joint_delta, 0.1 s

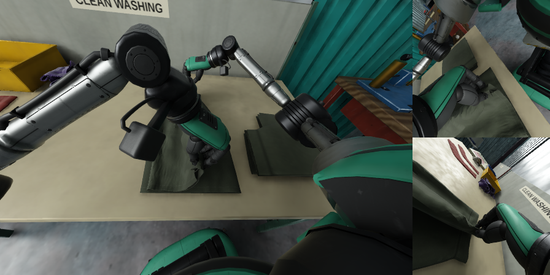R joints 74 39 -42 60 97 -65 -65, 696 -236 901, 29 17 -94, 39 88 28, 0, tips 14 36 125, 21 51 126, 2 50 126, -12 47 122, -28 49 110. L joints 82 9 -64 113 87 -90 -14, 296 -116 951, 6 13 -99, 40 91 14, 0, tips 15 -35 125, 23 -51 126, 2 -50 127, -13 -47 122, -28 -49 109. Torso joints 185. Base. Head -26 40. Camera 161 -37 1224, 55 -33 -77, -43 -90 9

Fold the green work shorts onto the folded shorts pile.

R477505518497522505469501t506542478i497476488m503487493r500500500l500500500 L497476468489472510511499t502474490i497511495m502509496r500500500l500500500 B500500500
